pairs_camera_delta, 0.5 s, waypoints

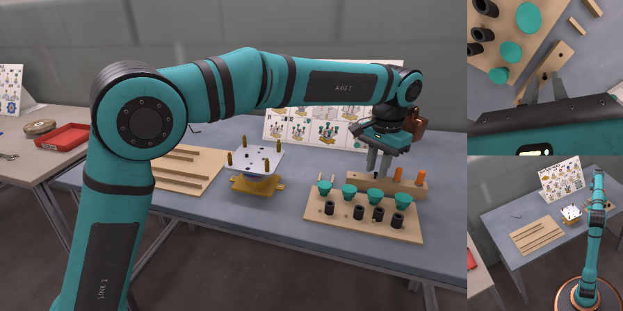R 375 38 735, 7 86 51, -46 -42 78, 26. Camera 1315, -8 -86 -51

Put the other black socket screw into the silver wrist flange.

position x=+0 y=+2 z=+1 grip=-26
